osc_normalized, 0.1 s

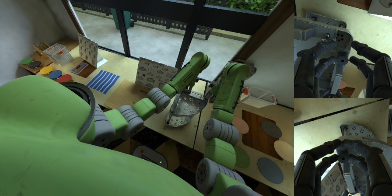R 610 -193 321, 1 0 -100, -98 21 -1, 0, tips 19 -10 144, 18 6 142, -18 18 146, -18 -17 146. L 610 -23 323, 1 0 -100, 98 22 1, 28, tips 18 23 146, 18 -22 147, -18 -23 147, -18 23 146. Base. Camera 97 30 908, 47 24 -85, 45 -89 0

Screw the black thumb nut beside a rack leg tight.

[-0.013, 0.013, -0.004, -0.002, -0.001, -0.329, 0.84, 0.000, 0.010, -0.004, 0.000, -0.013, -0.001, 0.000, -0.010, -0.006, 0.000, 0.014, -0.005, -0.017, -0.015, -0.001, -0.008, 0.007, 0.316, 0.72, 0.000, 0.000, 0.000, 0.000, 0.000, 0.000, 0.000, 0.000, 0.000, 0.000, 0.000, 0.000, 0.000, 0.000, 0.000]
